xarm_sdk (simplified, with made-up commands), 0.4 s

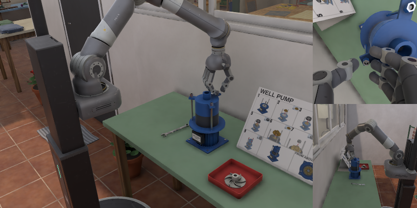R 588 -223 263, 0 0 -100, -93 37 0, 22, tips 0 -24 176, 30 17 177, 0 22 178, -30 21 178. Camera -330 -1245 891, 44 78 -45, 85 -53 -8
arm.set_servo_cartesian([587.9, -222.5, 263.1, -179.9, -0.2, -111.5])
arm.set_gripper_position(125)
arm.move_thumb(0.0, -23.9, 175.6)
arm.move_index(30.3, 16.9, 176.5)
arm.move_middle(0.0, 21.8, 178.3)
arm.move_ring(-30.3, 21.0, 177.8)

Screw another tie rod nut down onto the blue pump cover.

arm.set_servo_cartesian([581.2, -221.3, 296.9, -180.1, -0.3, -89.2])
arm.set_gripper_position(124)
arm.move_thumb(0.0, -24.1, 175.5)
arm.move_index(30.3, 28.3, 179.0)
arm.move_middle(0.0, 21.2, 178.2)
arm.move_ring(-30.3, 20.9, 178.0)
